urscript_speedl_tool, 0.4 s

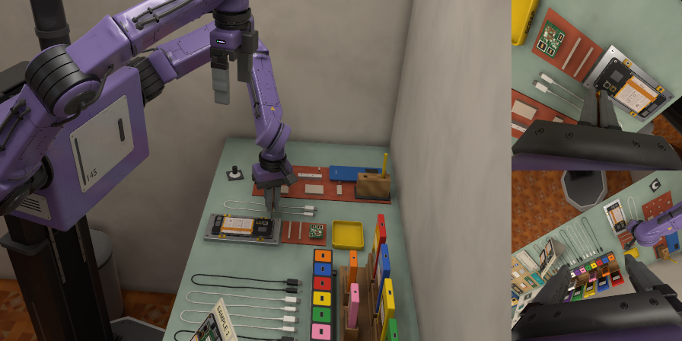R -43 462 972, 0 100 0, 39 0 92, 94. L 42 881 1140, 0 100 0, -95 0 -31, 7. Base. Camera 955, 0 56 83, 100 0 0

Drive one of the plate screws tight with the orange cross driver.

speedl(in_tool([0.000, 0.000, 0.000, 0.00, 0.00, 0.00]), a=5) # right
rq_move(0) # right
speedl(in_tool([0.001, -0.001, -0.001, 0.00, 0.00, -1.94]), a=5) # left
rq_move(255) # left
set_base([0.000, 0.000, 0.000])
